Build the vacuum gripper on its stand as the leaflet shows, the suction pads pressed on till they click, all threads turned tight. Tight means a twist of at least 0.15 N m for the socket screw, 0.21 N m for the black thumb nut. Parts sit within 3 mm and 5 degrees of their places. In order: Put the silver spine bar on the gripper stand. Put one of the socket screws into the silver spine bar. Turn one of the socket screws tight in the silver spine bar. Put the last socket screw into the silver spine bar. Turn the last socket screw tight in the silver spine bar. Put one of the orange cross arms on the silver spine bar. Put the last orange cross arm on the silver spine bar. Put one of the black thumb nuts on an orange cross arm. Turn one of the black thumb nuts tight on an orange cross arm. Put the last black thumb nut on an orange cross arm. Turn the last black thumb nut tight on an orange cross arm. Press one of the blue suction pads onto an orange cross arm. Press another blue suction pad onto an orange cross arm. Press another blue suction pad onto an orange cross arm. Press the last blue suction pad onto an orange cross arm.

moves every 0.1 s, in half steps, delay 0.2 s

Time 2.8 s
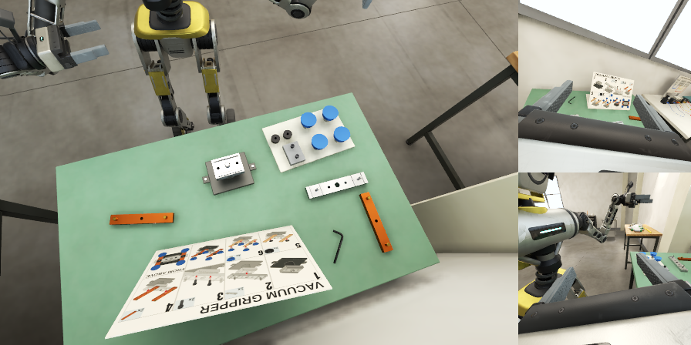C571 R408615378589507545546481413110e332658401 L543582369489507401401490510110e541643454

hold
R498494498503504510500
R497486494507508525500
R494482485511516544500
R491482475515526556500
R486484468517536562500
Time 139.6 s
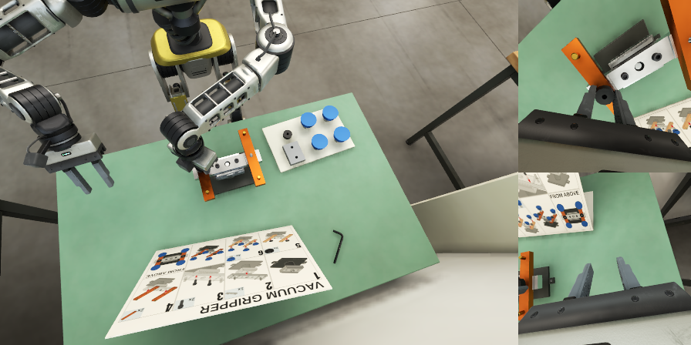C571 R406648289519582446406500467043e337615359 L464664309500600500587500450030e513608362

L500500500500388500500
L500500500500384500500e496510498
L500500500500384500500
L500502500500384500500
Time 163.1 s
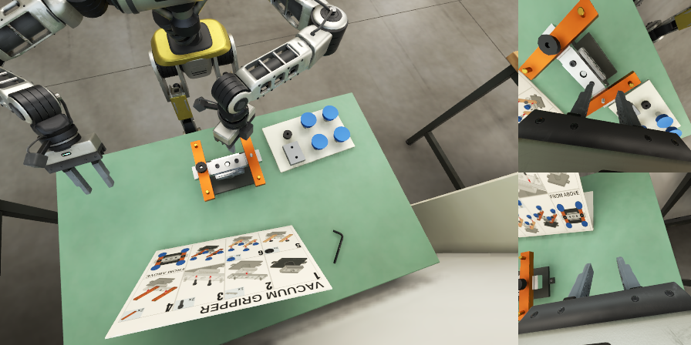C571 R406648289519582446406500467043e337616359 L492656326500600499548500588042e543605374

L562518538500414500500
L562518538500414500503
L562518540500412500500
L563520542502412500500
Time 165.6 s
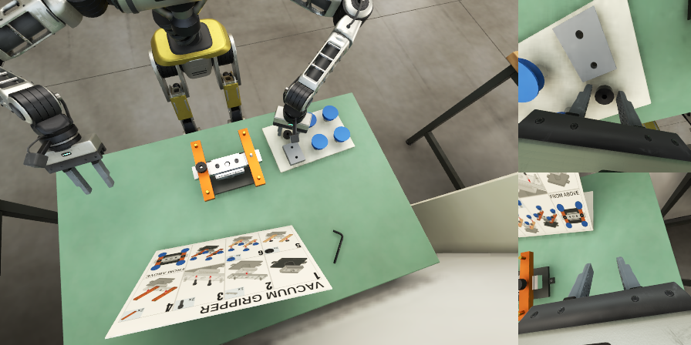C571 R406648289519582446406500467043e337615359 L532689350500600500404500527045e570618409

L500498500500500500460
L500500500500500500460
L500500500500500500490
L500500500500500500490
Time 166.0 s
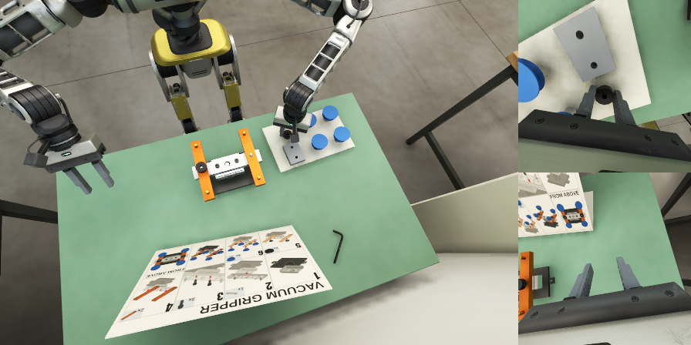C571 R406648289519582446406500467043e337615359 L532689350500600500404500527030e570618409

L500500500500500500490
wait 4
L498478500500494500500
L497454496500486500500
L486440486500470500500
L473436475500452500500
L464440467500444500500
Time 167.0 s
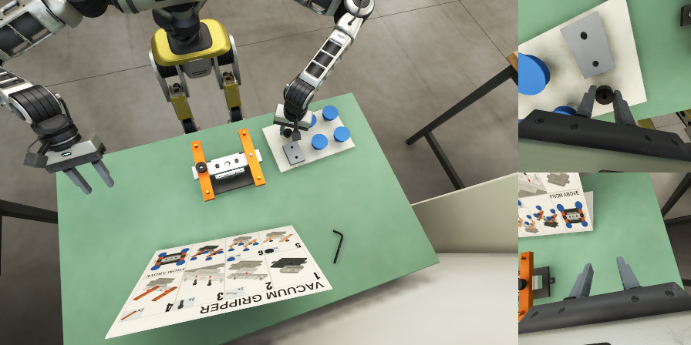C571 R406648289519582446406500467043e337615359 L532684349500600500402500522030e570617409

L462450465500442500500
L462460465500440500500
L464464465500440500500e477486457
L462466465500440500500e475482457
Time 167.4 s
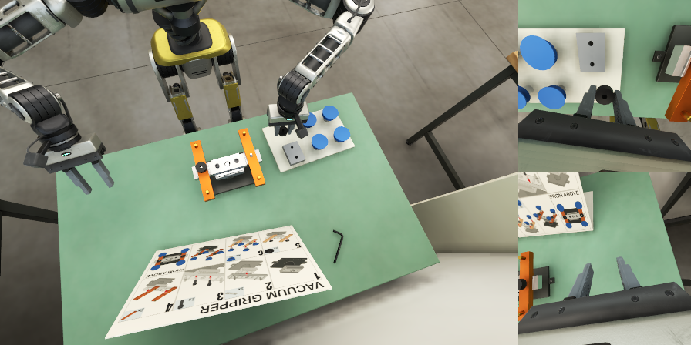C571 R406648289519582446406500467043e337615359 L525672343500600500402500482030e567614401

L462466463500440500500
L460468461498440500500
L458470461498440500500
L455470458500440502500
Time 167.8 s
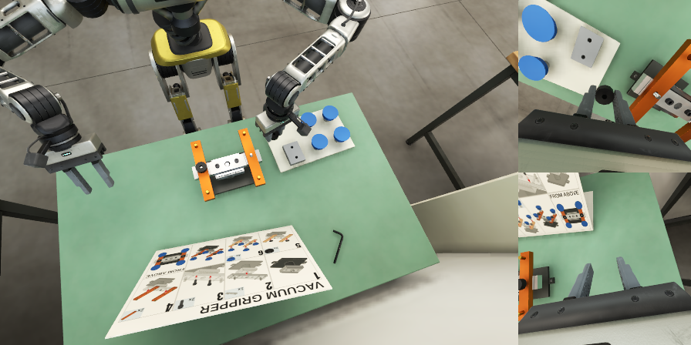C571 R406648289519582446406500467043e337616359 L516664335500600500420500440030e561611391

L453470456500442502500
L453482456500448500500
L455498458498458500500
L473512475498476500500
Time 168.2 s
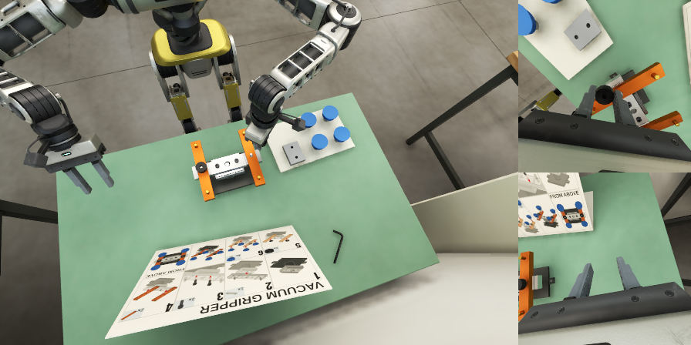C571 R406648289519582446406500467043e337616359 L507657326500600500455500411030e553608381

L491520491
L500516498500498500500
hold
hold
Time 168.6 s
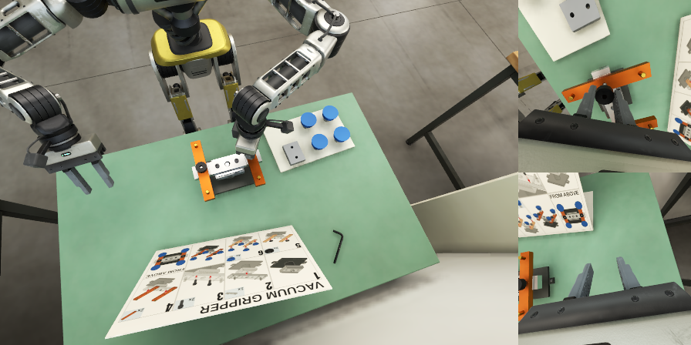C571 R406648289519582446406500467043e337616359 L500658320500600499473499404030e546609376

hold
hold
L502504502
L502508502
L500510500
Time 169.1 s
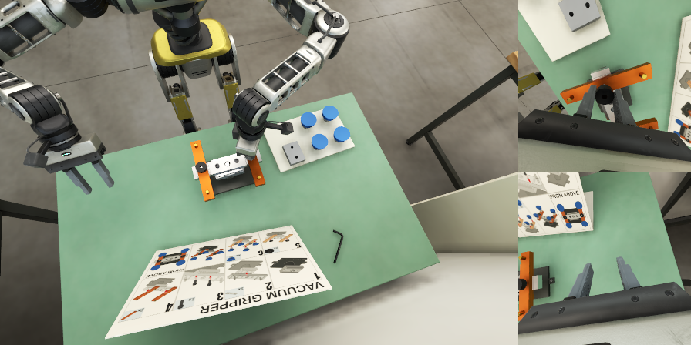C571 R406648289519582446406500467043e337616359 L500660320500600499474500403030e546609376

L500510500
L500510500
L500510500
L500510500
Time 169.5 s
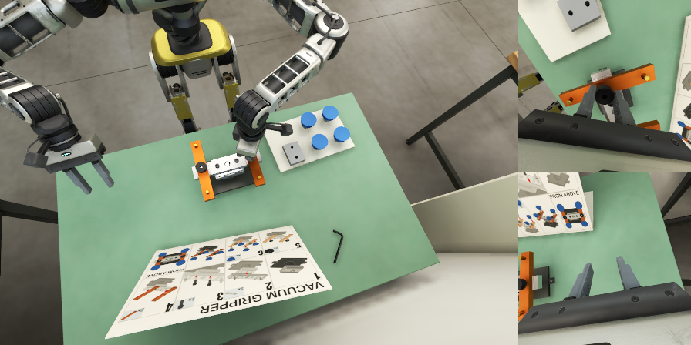C571 R406648289519582446406500467043e337616359 L500662320500600500474500403030e546610376

L500512500502500500500
L500510500
L502508502
L502510502
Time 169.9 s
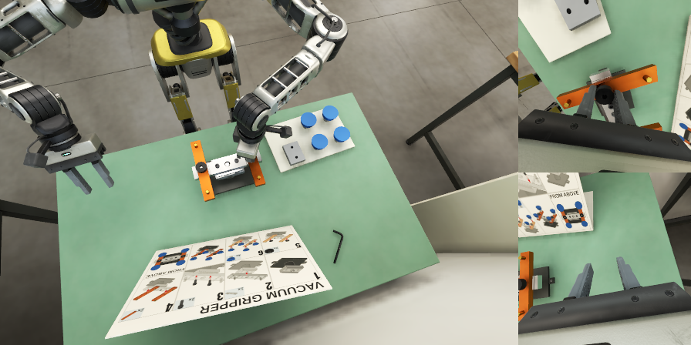C571 R406648289519582446406500467043e337616359 L500664320500600500474500403030e546611376

L500500500500500500500
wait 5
L502500502500550500500
L502500502500600500500
L502500502500616500500
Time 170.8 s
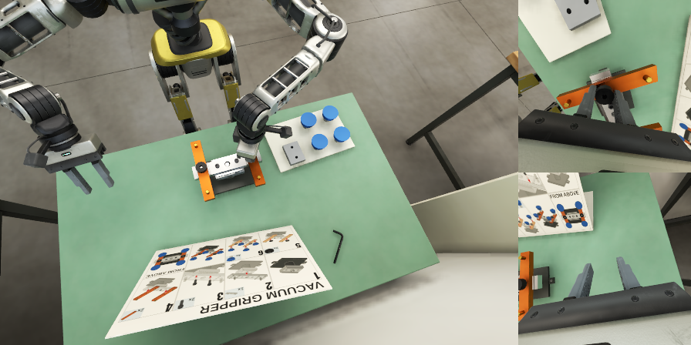C571 R406648289519582446406500467043e337616359 L500664320500600500474500403030e546611376

L502500502500618500500
L502500502500620500500
L502500502500620500500
L502500502500618500500
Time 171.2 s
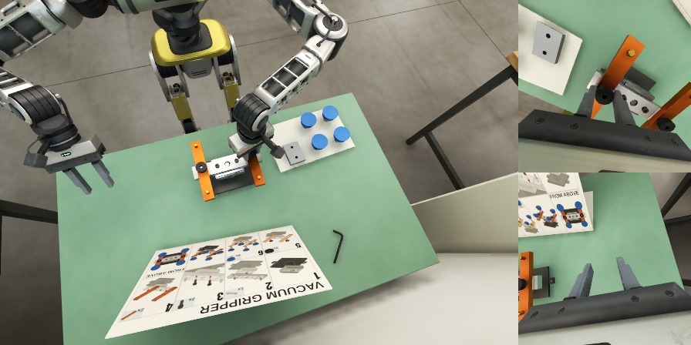C571 R406648289519582446406500467043e337616359 L500664320500600500412500452030e546611376

L502500502500618500500
L502500502500618500500
L502500502500618500500
L502500502500618500500
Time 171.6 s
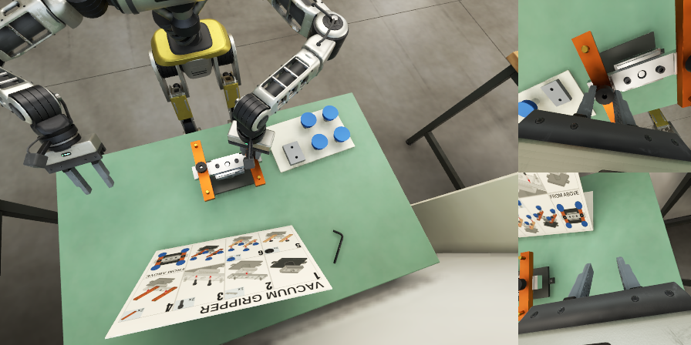C571 R406648289519582446406500467043e337616359 L500664320500600500408500539030e546610376

L502500502500620500500
L502500502500620500500
L502500502500618500500
L502500500500618500500
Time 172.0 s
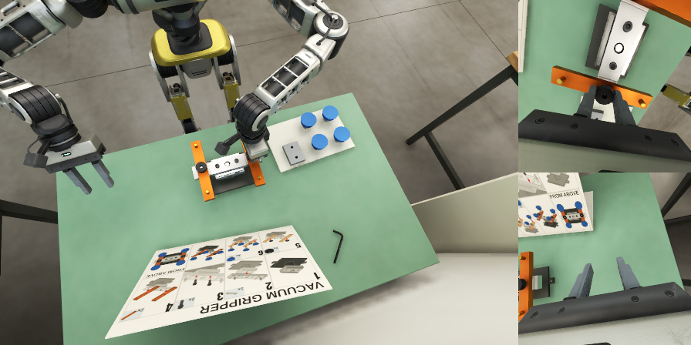C571 R406648289519582446406500467043e337616359 L500664320500600500473500596030e546610376

L502500500500618500500
L502500500500618500500
L502500500500618500500
L502500500500618500500
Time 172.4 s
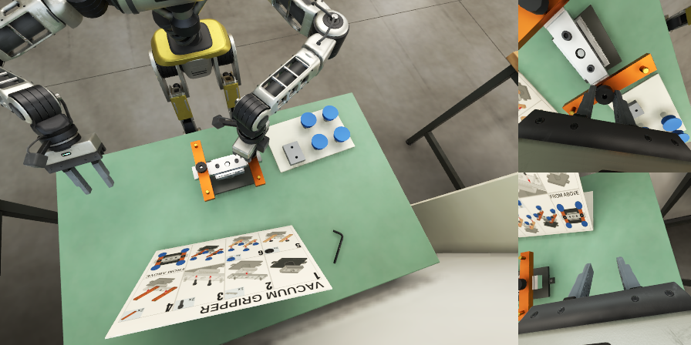C571 R406648289519582446406500467043e337616359 L500664320500600500558500581030e546609376

L502500500500618500500
L502500500500618500500
L502500500500610500500
L502500500500568500500
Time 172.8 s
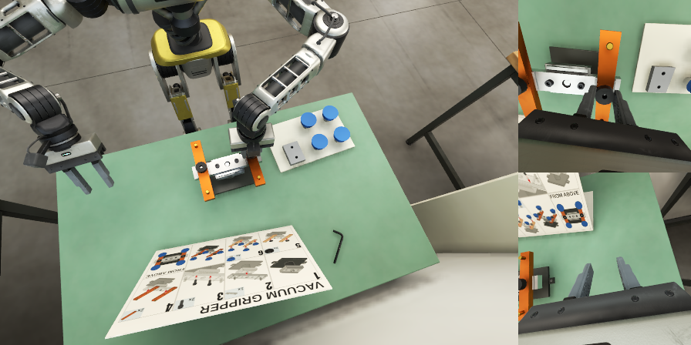C571 R406648289519582446406500467043e337616359 L500664320500600500600500505030e546609376

L502500500500524500500
hold
hold
L502500500500496500510
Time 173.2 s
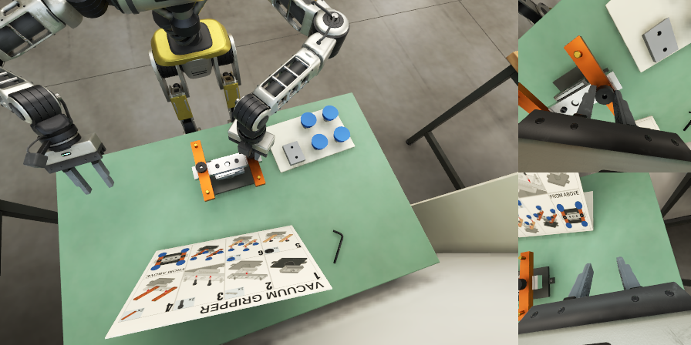C571 R406648289519582446406500467043e337616359 L500664320500600500589500454030e546609376

L502500500500486500508
L502500500500448500500
L498500502500406500500
L498500502500386500500
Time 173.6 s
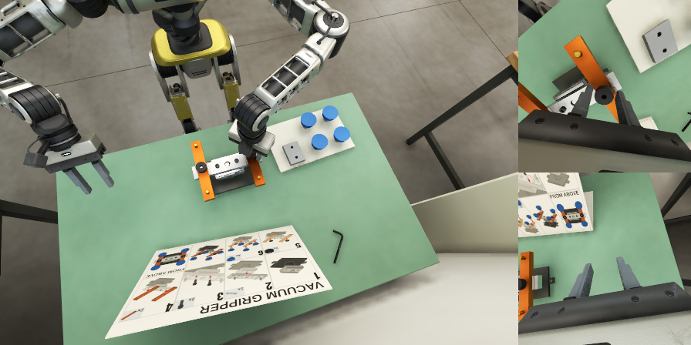C571 R406648289519582446406500467043e337616359 L500664320500600500589500455040e546609376

L498500500500384500500e500496500
L500500500500384500500
L500500500500384500500
L500500500500384500500
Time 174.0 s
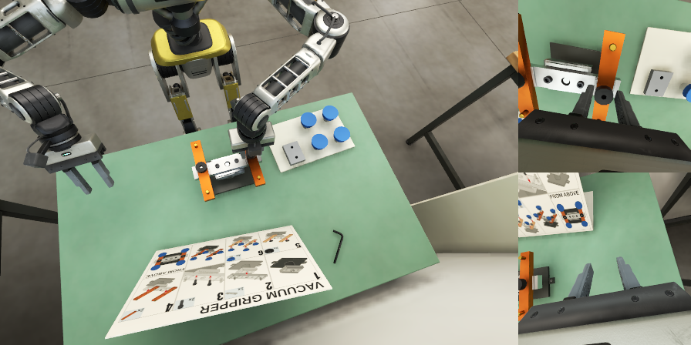C571 R406648289519582446406500467043e337616359 L500664320500600500594500534038e546609376

L500500500500384500500
L500500500500384500500
L500500500500384500500
L500500500500384500500
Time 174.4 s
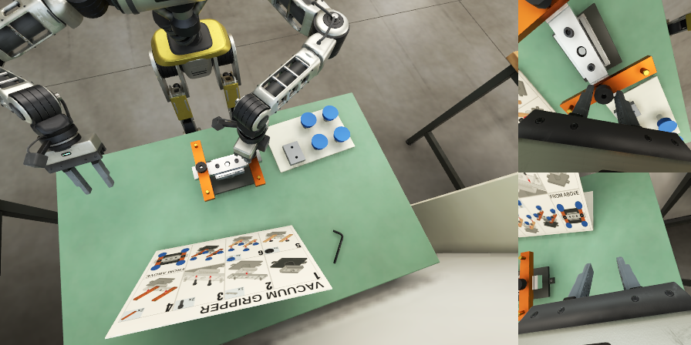C571 R406648289519582446406500467043e337616359 L500664320500600500533500594038e546609376

L500500500500384500500
L500500500500384500500
L500500500500384500500
L500500500500384500500
